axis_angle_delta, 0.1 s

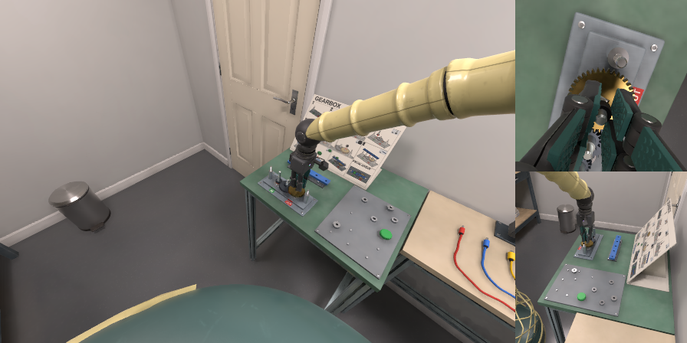R 620 253 84, 0 1 -100, -99 11 0, 13. Camera 115 52 640, 57 45 -69, 63 -78 0

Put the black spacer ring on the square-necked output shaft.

position: 0.0 0.0 -0.5; gripper: 0.0
